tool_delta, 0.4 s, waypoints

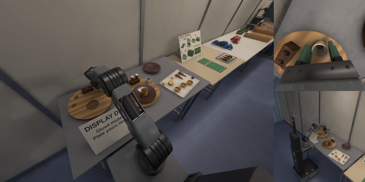R -290 589 597, 3 95 32, 100 0 -8, 51. Base. Head -35 47. Camera 657, 0 73 68, 100 0 0

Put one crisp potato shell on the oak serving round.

R510540441499500504519 B500500500
